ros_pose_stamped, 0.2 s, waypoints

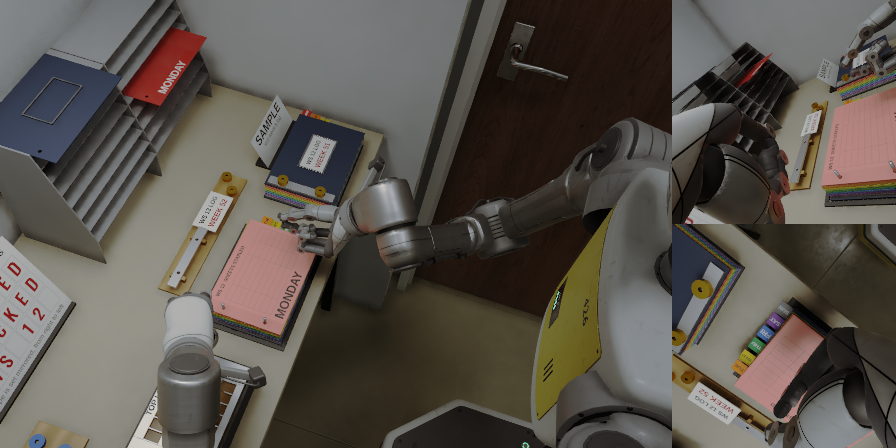R 572 -166 139, 97 1 -25, -25 0 -97, 0, tips 17 39 134, 17 62 135, 7 47 77, -11 44 69. L 618 90 161, 13 -23 -96, -49 83 -27, 0, tips 25 -68 94, 24 -58 110, 6 -43 69, -11 -41 63. Base. Camera 346 483 1128, 12 -56 -82, -95 -31 8
right_pose: {position: {x: 0.5723, y: -0.1663, z: 0.1386}, orientation: {x: -0.561, y: 0.556, z: -0.432, w: 0.436}}
right_gripper: {position: 0.0000}
right_thumb: {thumb_x: 0.0167, thumb_y: 0.0395, thumb_z: 0.1339}
right_index: {index_x: 0.0172, index_y: 0.0621, index_z: 0.1352}
right_middle: {middle_x: 0.0071, middle_y: 0.0469, middle_z: 0.0770}
right_ring: {ring_x: -0.0109, ring_y: 0.0442, ring_z: 0.0686}
left_pose: {position: {x: 0.6183, y: 0.0897, z: 0.1606}, orientation: {x: -0.259, y: 0.956, z: -0.131, w: 0.034}}
left_gripper: {position: 0.0000}
left_thumb: {thumb_x: 0.0251, thumb_y: -0.0680, thumb_z: 0.0944}
left_index: {index_x: 0.0238, index_y: -0.0579, index_z: 0.1099}
left_middle: {middle_x: 0.0059, middle_y: -0.0431, middle_z: 0.0691}
left_ring: {ring_x: -0.0109, ring_y: -0.0411, ring_z: 0.0630}
base: {forward: 0.0000, left: 0.0000, turn_left: 0.000}

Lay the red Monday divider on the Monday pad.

right_pose: {position: {x: 0.6199, y: -0.2069, z: 0.1548}, orientation: {x: -0.556, y: 0.555, z: -0.437, w: 0.438}}
right_thumb: {thumb_x: 0.0168, thumb_y: 0.0398, thumb_z: 0.1339}
right_index: {index_x: 0.0168, index_y: 0.0620, index_z: 0.1351}
right_middle: {middle_x: 0.0071, middle_y: 0.0470, middle_z: 0.0789}
right_ring: {ring_x: -0.0109, ring_y: 0.0439, ring_z: 0.0704}
left_pose: {position: {x: 0.6182, y: 0.0898, z: 0.1605}, orientation: {x: -0.259, y: 0.956, z: -0.131, w: 0.034}}
left_thumb: {thumb_x: 0.0241, thumb_y: -0.0655, thumb_z: 0.1028}
left_index: {index_x: 0.0230, index_y: -0.0501, index_z: 0.0754}
left_middle: {middle_x: 0.0059, middle_y: -0.0431, middle_z: 0.0693}
base: {forward: -0.0001, left: -0.0001, turn_left: 0.000}
